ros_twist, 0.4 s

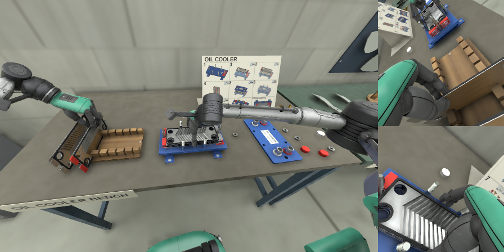R 473 -127 915, 0 5 -100, 99 -11 0, 95, tips 15 -8 124, 24 103 125, 6 102 126, -10 41 57, -22 41 51. L 566 250 942, -1 -5 -100, 11 99 -5, 0, tips 15 -39 125, 24 -53 126, 6 -53 125, -10 -40 60, -21 -40 54. Base. Head -14 37. Camera 140 -21 1295, 69 -19 -70, -24 -97 3

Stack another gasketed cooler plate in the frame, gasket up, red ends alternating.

right_twist: {linear: {x: 0.000, y: 0.000, z: 0.000}, angular: {x: 0.00, y: 0.00, z: 0.00}}
right_gripper: {position: 0.096}
right_thumb: {thumb_x: 0.000, thumb_y: 0.000, thumb_z: 0.000}
right_index: {index_x: 0.000, index_y: 0.000, index_z: 0.000}
right_middle: {middle_x: 0.000, middle_y: 0.000, middle_z: 0.000}
right_ring: {ring_x: 0.000, ring_y: 0.004, ring_z: 0.015}
right_little: {little_x: 0.002, little_y: -0.003, little_z: 0.016}
left_twist: {linear: {x: -0.008, y: 0.000, z: 0.030}, angular: {x: -0.03, y: -0.22, z: 0.00}}
left_gripper: {position: 0.000}
left_thumb: {thumb_x: 0.000, thumb_y: 0.000, thumb_z: 0.000}
left_index: {index_x: 0.000, index_y: 0.000, index_z: 0.000}
left_middle: {middle_x: 0.000, middle_y: 0.000, middle_z: 0.000}
left_ring: {ring_x: 0.001, ring_y: -0.004, ring_z: -0.007}
left_little: {little_x: -0.001, little_y: -0.003, little_z: -0.005}
cmd_vel: {linear: {x: 0.000, y: 0.000}, angular: {z: 0.000}}
head: {pan: 0.00, tilt: 0.00}
